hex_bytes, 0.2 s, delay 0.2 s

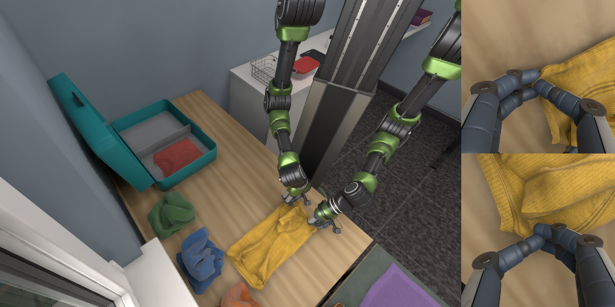R 293 923 504, -7 100 -2, -93 -7 -35, 0, tips 0 -1 138, 12 3 142, -12 8 144. L 383 925 400, -2 100 0, -99 -2 -15, 0, tips 0 3 139, 12 -7 144, -12 -6 144. Base. Camera 942, 3 77 64, 100 -3 0

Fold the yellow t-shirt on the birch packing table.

7F57EB7B5800800800FFF8008008008008008008007F27F97F97E47B9800800800FFF800800800800800800800800800800800800
